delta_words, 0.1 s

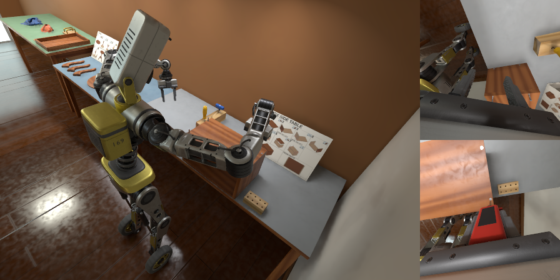R 262 659 728, 1 100 1, 80 0 -61, 42. L -187 739 1188, 13 94 -32, 93 0 36, 60. Base. Camera 1780, 6 66 75, 100 -9 0

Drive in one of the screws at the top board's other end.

R left 11 up 32 away 9 tipaway 0 close 10 L right 0 B500500500
